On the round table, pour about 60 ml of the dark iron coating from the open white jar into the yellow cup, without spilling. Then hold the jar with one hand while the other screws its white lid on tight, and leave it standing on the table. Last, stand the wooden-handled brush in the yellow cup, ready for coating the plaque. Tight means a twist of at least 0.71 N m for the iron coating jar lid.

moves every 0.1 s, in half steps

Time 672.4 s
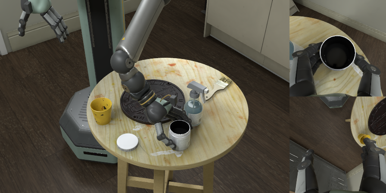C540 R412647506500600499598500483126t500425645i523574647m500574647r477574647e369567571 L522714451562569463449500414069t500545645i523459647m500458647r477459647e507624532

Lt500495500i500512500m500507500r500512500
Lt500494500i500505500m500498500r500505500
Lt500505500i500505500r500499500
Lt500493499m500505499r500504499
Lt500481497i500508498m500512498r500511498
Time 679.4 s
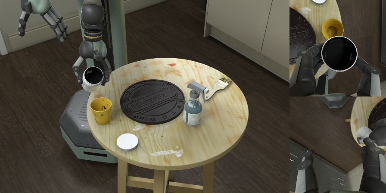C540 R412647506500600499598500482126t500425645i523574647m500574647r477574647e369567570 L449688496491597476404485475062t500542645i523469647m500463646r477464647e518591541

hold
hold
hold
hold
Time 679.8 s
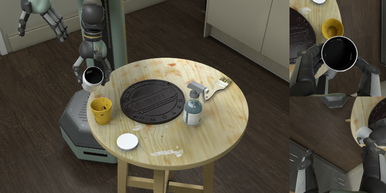C540 R412647506500600499598500482126t500425645i523574647m500574647r477574647e369567570 L449688496491597476404485475062t500542645i523469647m500463646r477464647e518591541

hold
hold
hold
hold
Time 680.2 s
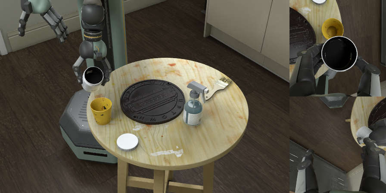C540 R412647506500600499598500482126t500425645i523574647m500574647r477574647e369567570 L449688496491597476404485475062t500542645i523469647m500463646r477464647e518591541

hold
hold
hold
hold
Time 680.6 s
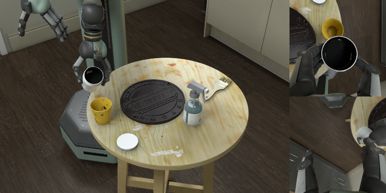C540 R412647506500600499598500482126t500425645i523574647m500574647r477574647e369567570 L449688496491597476404485475062t500542645i523469647m500463646r477464647e518591541

L501502496511500507500
L502508490522500511500
L505508487528500513500
L505504487527500515500
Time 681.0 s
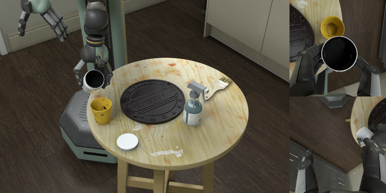C540 R412647506500600499598500482126t500425645i523574647m500574647r477574647e369567570 L449690495485598490405482473062t500542645i523469647m500463646r477464647e519595540

L503500488527500515500
L502498492528500513500
L501498494528500513500
L501498494525500514500
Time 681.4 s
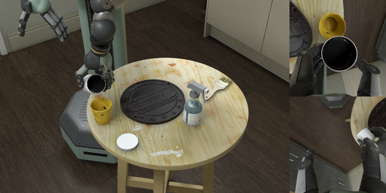C540 R412647506500600499598500483126t500425645i523574647m500574647r477574647e369567570 L450691493474596510407479469062t500542645i523469647m500463646r477464647e518599538

L503496497522500511500
L502496499519500508500
L500496498517500508500
L500496498517500508500
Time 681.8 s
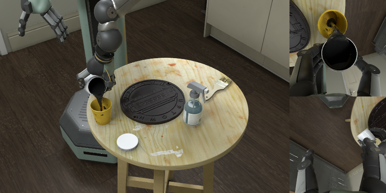C540 R412647506500600499598500483126t500425645i523574647m500574647r477574647e369567571 L451691492467591525409476465062t500542645i523469647m500463646r477464647e514601536

L500498500517500508500
L500498500515498508500
hold
L500496502501500502500
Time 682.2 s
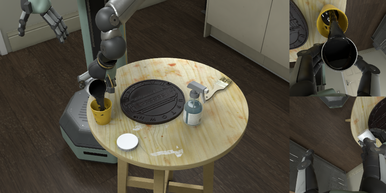C540 R412647506500600499598500482126t500425645i523574647m500574647r477574647e369567571 L451691491462586533411475462062t500542645i523469647m500463646r477464647e511603535

hold
hold
hold
hold
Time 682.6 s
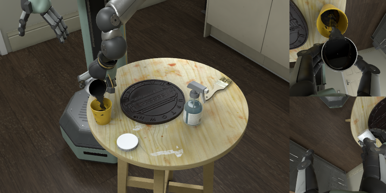C540 R412647506500600499598500483126t500425645i523574647m500574647r477574647e369567571 L451690491462586533411475462062t500542645i523469647m500463646r477464647e511603535

hold
hold
L499498506493500496500
L498498508485500492500
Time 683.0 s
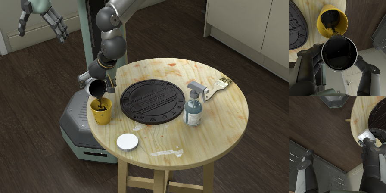C540 R412647506500600500598500483126t500425645i523574647m500574647r477574647e369567570 L451691491463587532411475463062t500542645i523469647m500463646r477464647e512603535

L496496507480500489500
L496496507477500486500
L494496509475500486500
L493496511474500488500
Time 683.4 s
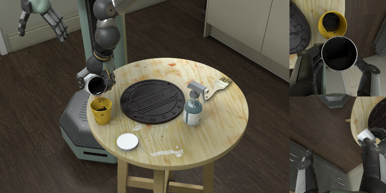C540 R412647506500600499598500483126t500425645i523574647m500574647r477574647e369567570 L450691492471594517408478467062t500542645i523469647m500463646r477464647e517600537

L493494511474500488500
L495494513474500488500
L495492513474500488500
L495492513476500488500
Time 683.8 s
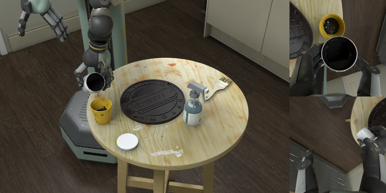C540 R412647506500600500598500482126t500425645i523574647m500574647r477574647e369567570 L449690494480598498406480471062t500542645i523469647m500463646r477464647e520597540

L496494507485500492500
L497496503
hold
hold
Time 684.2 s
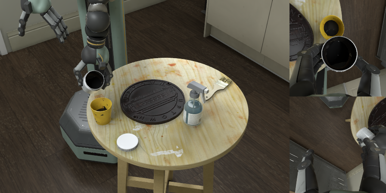C540 R412647506500600499598500483126t500425645i523574647m500574647r477574647e369567570 L449690494483598491406481472062t500542645i523469647m500463646r477464647e520596540

hold
hold
L499500504
hold
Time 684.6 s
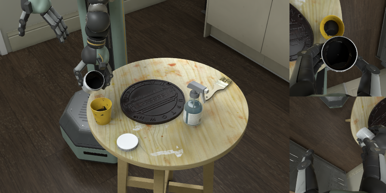C540 R412647506500600499598500483126t500425645i523574647m500574647r477574647e369567570 L449690494483598491406481472062t500542645i523469647m500463646r477464647e520596540

hold
hold
hold
hold
